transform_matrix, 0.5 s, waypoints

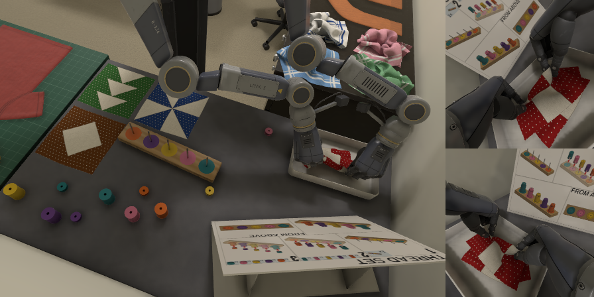R 538 215 40, 8 46 -88, 93 -36 -10, 0, tips 13 43 125, 20 53 126, 6 45 62, -11 44 55, -22 42 51. L 602 301 27, -8 1 -100, -64 77 6, 0, tips 15 -40 125, 16 -53 126, 6 -45 63, -10 -43 56, -22 -41 51. Base. Camera 754 -245 740, -43 25 -87, 37 93 9
right matrix: 0.362 0.929 0.081 0.538 0.811 -0.357 0.464 0.215 0.459 -0.102 -0.882 0.040; gripper: 0.000; thumb: 0.013 0.043 0.125; index: 0.020 0.053 0.126; middle: 0.006 0.045 0.062; ring: -0.011 0.044 0.055; little: -0.022 0.042 0.051
left matrix: -0.768 -0.636 -0.078 0.602 -0.638 0.770 0.008 0.301 0.055 0.056 -0.997 0.027; gripper: 0.000; thumb: 0.015 -0.040 0.125; index: 0.016 -0.053 0.126; middle: 0.006 -0.045 0.063; ring: -0.010 -0.043 0.056; little: -0.022 -0.041 0.051
base: 0.000 0.000 0.000

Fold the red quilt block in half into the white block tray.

right matrix: 0.362 0.929 0.081 0.532 0.811 -0.356 0.464 0.222 0.459 -0.102 -0.882 0.048; thumb: 0.016 0.063 0.118; index: 0.019 0.034 0.118; ring: -0.010 0.043 0.056
left matrix: -0.767 -0.634 -0.093 0.595 -0.639 0.768 0.032 0.308 0.051 0.084 -0.995 0.044; thumb: 0.020 -0.074 0.107; index: 0.024 -0.018 0.106; little: -0.021 -0.041 0.051
